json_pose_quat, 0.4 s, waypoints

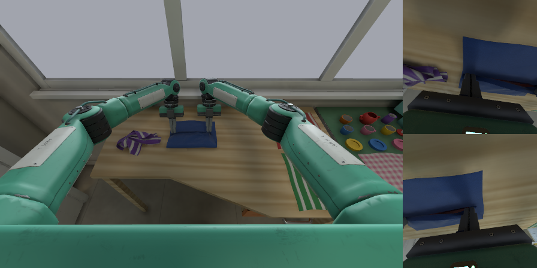R 646 -39 773, -50 -1 -87, 1 -100 1, 2. L 644 140 766, -50 -1 -86, 0 -100 1, 2. Base. Head 0 52. Camera 132 0 1395, 61 0 -79, 0 -100 0
{"right": {"position": [0.646, -0.039, 0.773], "rotation": [0.007, 0.966, 0.002, -0.257], "gripper": 0.002}, "left": {"position": [0.644, 0.140, 0.766], "rotation": [0.004, 0.965, 0.001, -0.261], "gripper": 0.002}, "base": [0.000, 0.000, 0.000], "head": [-0.002, 0.907]}

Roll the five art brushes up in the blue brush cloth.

{"right": {"position": [0.647, -0.040, 0.768], "rotation": [0.007, 0.967, 0.002, -0.256], "gripper": 0.000}, "left": {"position": [0.645, 0.140, 0.763], "rotation": [0.004, 0.966, 0.001, -0.260], "gripper": 0.006}}
